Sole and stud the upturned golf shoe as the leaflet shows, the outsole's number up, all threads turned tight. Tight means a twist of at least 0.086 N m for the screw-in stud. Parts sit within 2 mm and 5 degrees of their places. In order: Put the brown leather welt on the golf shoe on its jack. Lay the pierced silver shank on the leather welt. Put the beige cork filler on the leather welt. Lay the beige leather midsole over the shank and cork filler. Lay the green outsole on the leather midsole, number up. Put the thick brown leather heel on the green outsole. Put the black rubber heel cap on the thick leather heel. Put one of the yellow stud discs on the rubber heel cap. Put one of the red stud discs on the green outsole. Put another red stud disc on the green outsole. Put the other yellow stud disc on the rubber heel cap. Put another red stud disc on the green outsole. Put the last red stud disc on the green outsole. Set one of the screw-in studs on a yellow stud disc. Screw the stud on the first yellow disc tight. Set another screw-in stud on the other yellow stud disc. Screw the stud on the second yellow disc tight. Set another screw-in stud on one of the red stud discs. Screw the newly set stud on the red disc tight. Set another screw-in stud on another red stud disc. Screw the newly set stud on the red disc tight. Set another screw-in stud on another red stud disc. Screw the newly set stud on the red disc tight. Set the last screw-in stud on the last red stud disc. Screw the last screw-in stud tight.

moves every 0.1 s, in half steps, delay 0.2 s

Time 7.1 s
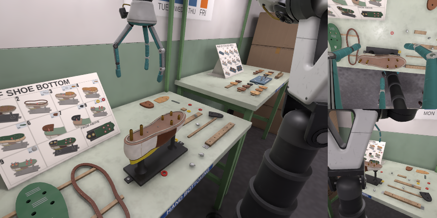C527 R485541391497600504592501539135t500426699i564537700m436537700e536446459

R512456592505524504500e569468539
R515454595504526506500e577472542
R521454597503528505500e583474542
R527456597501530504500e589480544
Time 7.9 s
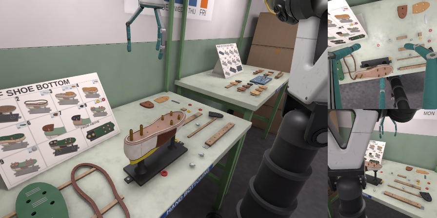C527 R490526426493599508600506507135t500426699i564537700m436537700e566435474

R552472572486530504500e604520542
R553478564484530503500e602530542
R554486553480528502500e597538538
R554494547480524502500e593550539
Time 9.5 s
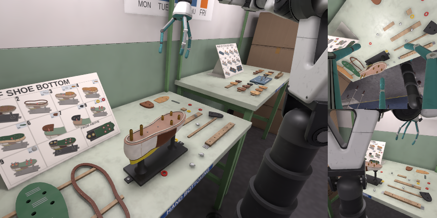C527 R517534450489597476596504471135t500426699i564537700m436537700e608473493

R489532431494476500500e452566499
R486526428497474501500e446542497
R482520425500472500500e441528495
R483514423502470501500e435524493
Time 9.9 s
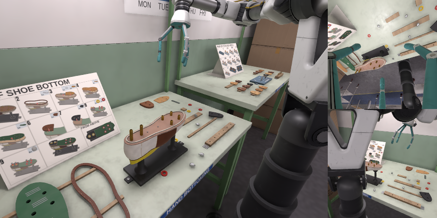C527 R516541439493595470599502483135t500426699i564537700m436537700e601490494

R482512425502470501500e434522491
R485508430506470502500e432516488
R486504432508470502500e436508490
R487500437510470503500e435500487
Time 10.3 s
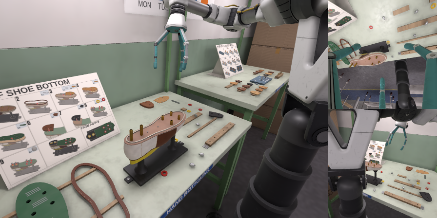C527 R513545426499595470600502502135t500426699i564537700m436537700e585496492

R487498443511472504500e437492486
R488496448513474504500e438488484
R490494453513474504500e442484483
R491494457513476504500e445480482
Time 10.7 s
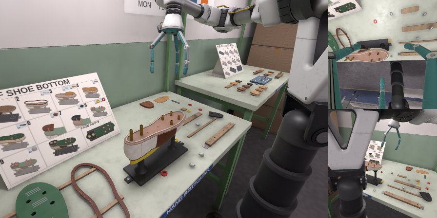C527 R510546416502597476598503520135t500426699i564537700m436537700e573495489

R493492464515476505500e452478485
R493492470515480505500e457476484
R494490473515480505500e461474485
R495490477514484502500e464472486
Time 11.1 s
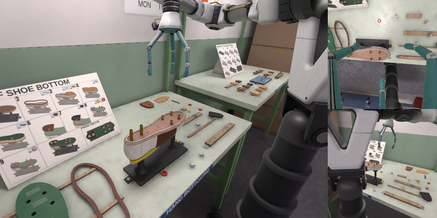C527 R509545411503599483595503532135t500426699i564537700m436537700e565493486

R495492482514484502500e470474488
R496492486512488502500e475476488
R495492488511488504500e480478489
R497492489510490503500e485484493
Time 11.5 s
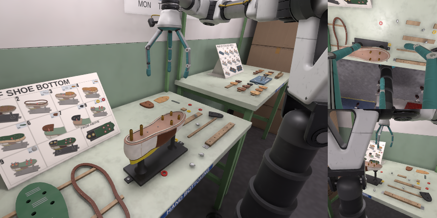C527 R507544407502600492590502543135t500426699i564537700m436537700e557488483

R499494491508492502500e491482495
R500496494506496502500
R501494496504498501500
R501498496504498501500
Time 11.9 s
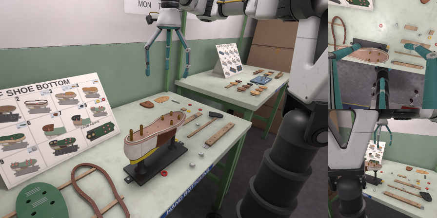C527 R506544406501600498588500548135t500426699i564537700m436537700e553485481

hold
hold
R503496497500500500500
hold
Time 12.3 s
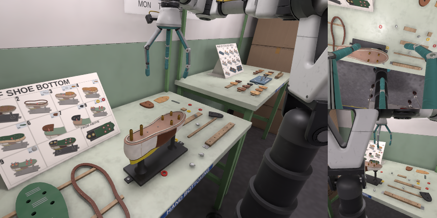C527 R506543406500600500587500549135t500426699i564537700m436537700e552484480

Rt500501500
R494502485t500503500i496498500m504498500
R479506468t500508501i490494501m510494501
R460514443t500499500i499500500m501500500
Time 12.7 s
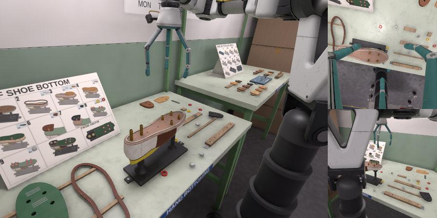C527 R506543406500600500587500549135t500427699i564537700m436537700e552484480

R444520421500498500500t500497500
R432524404500496500500
R427526396
R424528391499494502500i501500500
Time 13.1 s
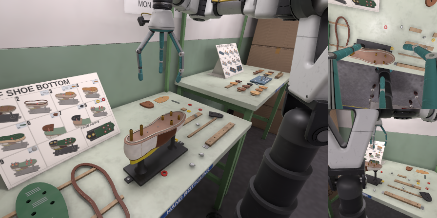C527 R499546397500600500587500550130t500427700i562536700m438536700e543485474

R422528390499494502500e421508413
R422528390499494502500
R423528393499494502500
R423530393499494502500
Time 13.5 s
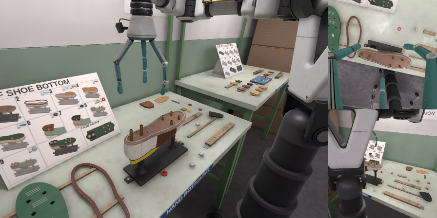C527 R484552377501600500585499553132t500427700i563536700m438536700e524487455

R425534394499494502500
R430546399499494502500
R435566407499494504500
R447588424499494504500
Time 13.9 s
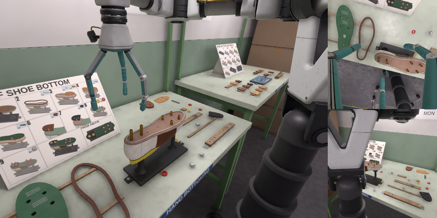C527 R471558359502600500583499556132t500427700i563536700m438536700e513490436

R459608438499494502500
R469620454499494502500
R476626465499494502500
R483630475499494504500
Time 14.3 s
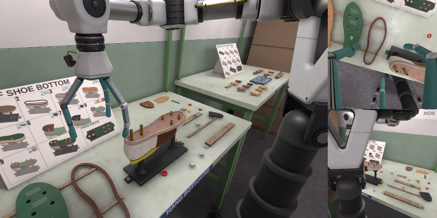C527 R463572348501600500581499559132t500427700i563536700m438536700e510495425

R489632482
R494630485499496502500
R497624491499496502500
R499606491
